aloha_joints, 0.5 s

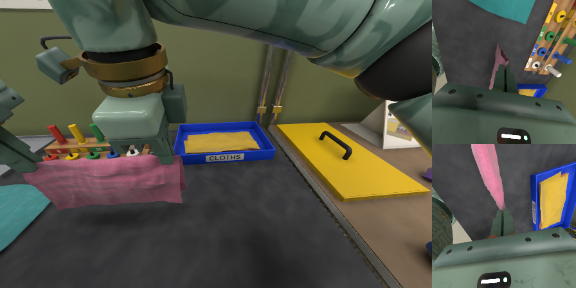R joints 144 2 -80 92 -116 125 -40, 482 55 163, 21 -2 -98, 98 -2 21, 2. L joints 157 61 -94 121 159 -126 15, 484 267 164, 21 -1 -98, 98 -1 21, 2. Torso joints 77. Base. Head -6 36. Camera 291 -8 317, 81 -8 -58, -10 -100 0
[2.735, 1.069, -1.639, 2.105, 2.773, -2.207, 0.268, 0.02, 2.515, 0.039, -1.392, 1.609, -2.023, 2.190, -0.694, 0.02, 0.077, 0.000, 0.000, 0.000, -0.098, 0.620]

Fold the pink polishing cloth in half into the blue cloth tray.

[2.691, 0.935, -1.613, 2.051, 2.686, -2.134, 0.293, 0.00, 2.521, 0.164, -1.417, 1.680, -2.035, 2.169, -0.744, 0.00, 0.077, 0.000, 0.000, 0.000, -0.098, 0.620]
